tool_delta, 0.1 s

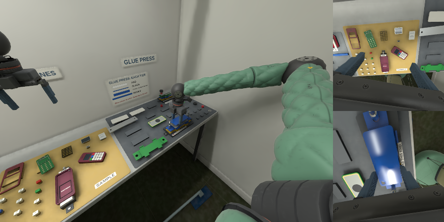R 69 477 561, 0 100 0, 64 0 -77, 55. L -511 229 368, 0 100 0, 92 0 38, 110. Base. Camera 551, 0 59 81, 100 0 0

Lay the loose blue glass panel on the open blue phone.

R501500512500500500497 L500500500500500500500 B500500500
